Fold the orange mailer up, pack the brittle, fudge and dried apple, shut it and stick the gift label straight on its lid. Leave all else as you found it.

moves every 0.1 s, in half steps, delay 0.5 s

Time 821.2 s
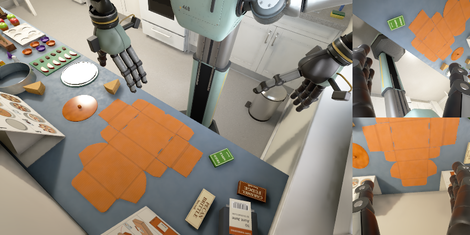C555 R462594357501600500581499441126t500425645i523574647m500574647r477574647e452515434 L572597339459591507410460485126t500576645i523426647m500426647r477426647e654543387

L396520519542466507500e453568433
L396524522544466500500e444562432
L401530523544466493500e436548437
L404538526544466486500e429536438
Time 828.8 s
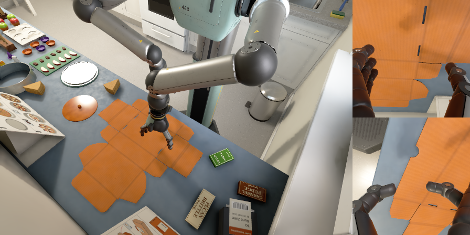C555 R482692405498599484488484402046t500467629i523601630m500531631r477601630e421585433 L485682350495599488582498443119t500569645i523433647m500433647r477433647e548571342

R501530492e497546517 L503546500
R500528497 L501524502
R500524500 L503532505i500501501
R494514492 L503530505498498497500i500502501
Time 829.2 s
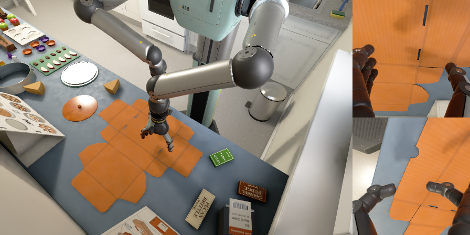C555 R482695405498599484488484402046t500467629i523601630m500531631r477601631e422587433 L486693349495599488582497443119t500569645i523433647m500433647r477433647e546578343

R488506486
R486502483 L503528505t500499501i500503502
R489500488t500500501
R490500490 Lt500498501
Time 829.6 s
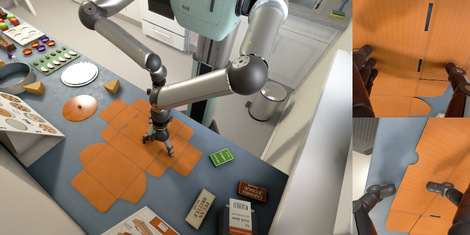C555 R482701403498599484487484402046t500467629i523601631m500531631r477601631e422594435 L486698349492599490582501442120t500570645i523431645m500433647r477433647e548581343

Rt500503501 Lt500497501
Rt500504501 Li500503503
Rt500505501 Lt500497501
Lt500497501
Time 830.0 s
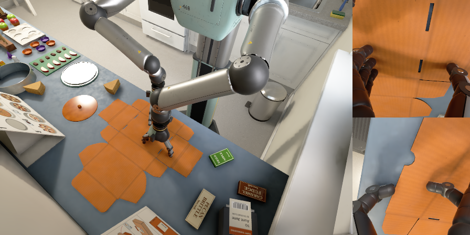C555 R481701402498599485486485402048t500465628i523601631m500531631r477601631e422594436 L486698349492599491582501443121t500571644i523432646m500433647r477433647e547581343

R491496494496500501500t500506500
R490490493493500500500 Lt500496501
R491484494487500502500t500507499 Li500504502
R495478496482498503500t500508498
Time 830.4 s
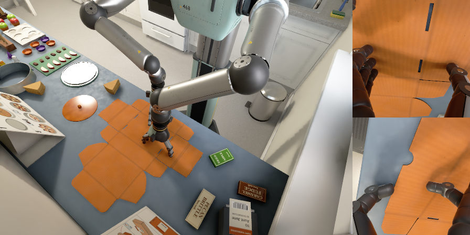C555 R481701401498599485486485402049t500464629i523601631m500531631r477601631e422594436 L486698349492599491582501443120t500570645i523432646m500433647r477433647e547581343

R498476497478498503500t500509498 Lt500496502
R498474497473500504500t500509497 Lt500495502i500507502
R497474495471500504500e476508532
R497472495471500504500t500509497e474520543 Li500507502
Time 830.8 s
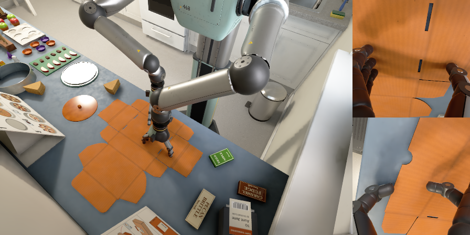C555 R480699401497598481486481403049t500464631i523601631m500531631r477601631e420593437 L486698349493599491582501443120t500570644i523430646m500433647r477433647e547581343

R497472500472500502500t500501499 Lt500494502i500508503
R501474502477500502500t500497500
R514500517504498499500t500495501 Li500509503
R524528530534498496500
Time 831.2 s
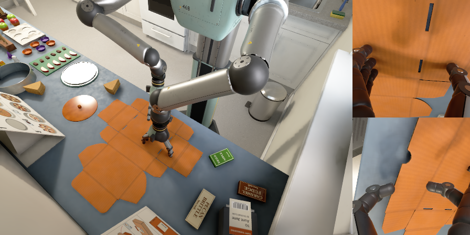C555 R480694401495593463487463408044t500469629i523601631m500531631r477601631e417594442 L485698349493599491582501443121t500571644i523430646m500433647r477433647e547581343

R518544522548500495500 Lt500493503i500510504
R506546508548502495500
R499534498532502497500 Lt500492502i500511504
R497522495515500497500 Lt500492502
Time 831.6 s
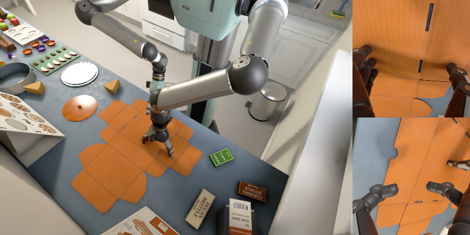C555 R481691402494588453488453413044t500469628i523601631m500531631r477601631e414597447 L485698349493599491582501443121t500571644i523430646m500433647r477433647e547581343

R491510491504500499500 Li500512504
R487502485 Li500513504
R485500479 Lt500492502
R485500479 Li500514504
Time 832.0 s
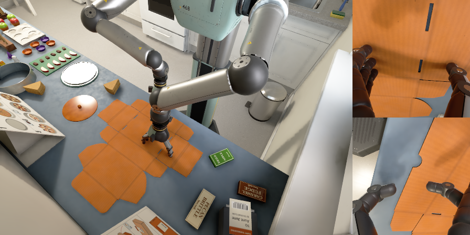C555 R483700405497598482486482403046t500467629i523601631m500531631r477601631e421600440 L486698349493599491582501443120t500570645i523430646m500433647r477433647e547581343

R489500488 Lt500491502
R493500493 Li500515504
Rt500503500
Li500516504
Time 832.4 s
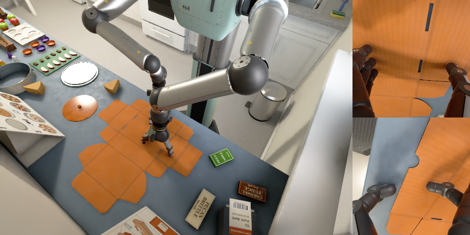C555 R481701402498599484486484402046t500467629i523601631m500531631r477601631e421600440 L486698349493599491582501443120t500570645i523430646m500433647r477433647e547581343

R492500496t500504499 Lt500490502i500517504
R490496493t500505499
R489490491494500502500
R491484491487500502500t500506499 Li500518505
R493480493482498503500t500507498 Lt500489503i500519505
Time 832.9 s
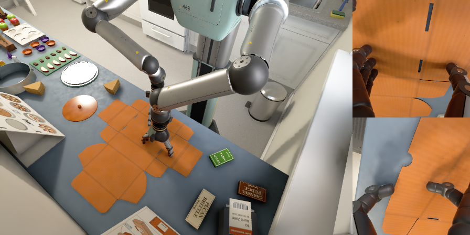C555 R481701401498599485486485402049t500464629i523601631m500531631r477601631e421599440 L485698349493599491582501443120t500570645i523430646m500433647r477433647e547581343

R494478495478498503500t500508498
R497476495473500504500t500509497e479494522 Li500520505
R497474495471500504500e478494525 Lt500488503
R495472493469500505500t500510497e478496528 Li500521505
R497472500471498504500t500502500
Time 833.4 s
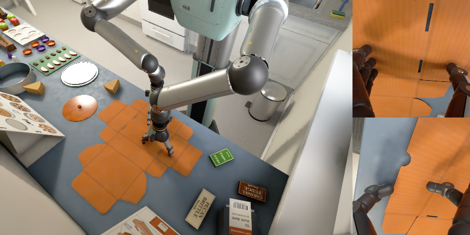C555 R480699400497598479486479403050t500463630i523601631m500531631r477601631e418599442 L485698349493599491583501444120t500570644i523430646m500433647r477433647e547582343

R501474504477498502500t500497501 Li500522505
R514500520504500499500e506504488 Lt500487504
R525528532532500497500e534510451 Li500523505
R521542522548500495500t500498500
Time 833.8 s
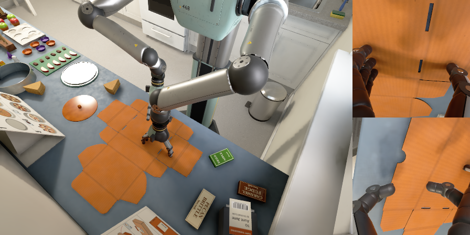C555 R479693399494592461487461409043t500470628i523601631m500531631r477601631e414598447 L485698349493599491583501444120t500570644i523430646m500433647r477433647e547581343

R509546509550502494500
R500536500535502497500 Lt500487503i500523505
R498524497516500498500
R494512492506500498500 Li500524505
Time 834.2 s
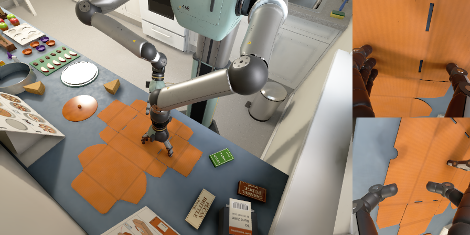C555 R481691402494589456488455411044t500469629i523601631m500531631r477601630e415599446 L485698349492599491583501444120t500570645i523431646m500433647r477433647e547582343

R487504485
R485500479
R485498479 Li500525505
R491498487
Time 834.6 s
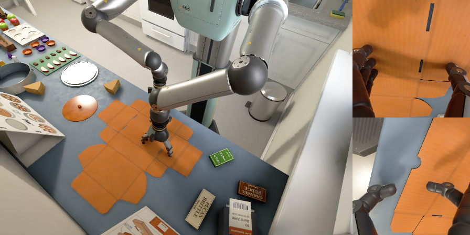C555 R483700404497598483486483402046t500468629i523601631m500531631r477601630e421601440 L485698349493599491583501444119t500570645i523431646m500433647r477433647e547581343

R493500493 Lt500487503
Rt500503500 Li500526506
Rt500504500
R494500495
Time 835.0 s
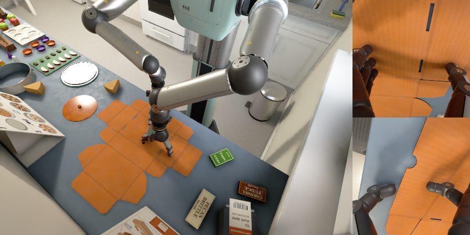C555 R481701401498599485486485402046t500467629i523601631m500531631r477601630e420600440 L485698349493599491583501444119t500569645i523431646m500433647r477433647e547581343

R493496493497500502500t500505499 Li500527505
R490492490494500502500t500506499
R490486493490498502500t500507498
R491482494482498503500t500508498
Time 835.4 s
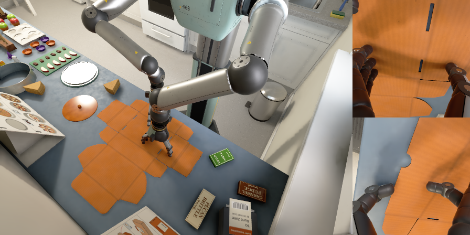C555 R480701400498599485486485402049t500464629i523601631m500531631r477601630e420600440 L485698349492599491583501444119t500569645i523431646m500433647r477433647e547581343

R494478495478498503500t500509497e481490518 Li500528505
R494476495473500504500t500510497e481490521 Li500528504
R495474493471500504500t500510496
R494472492469500505500t500511496 Li500528504
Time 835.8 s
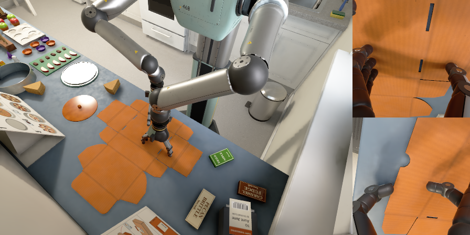C555 R480699400498598481486481403050t500463630i523601631m500531631r477601630e419599441 L485697349492599491583501444119t500569645i523431647m500433647r477433647e547581343

R493470490469500505500 Li500528504
R494472492473498504500t500511497
R512496514502498499500t500500501e504496492
R526522533529500496500t500495502e533506453
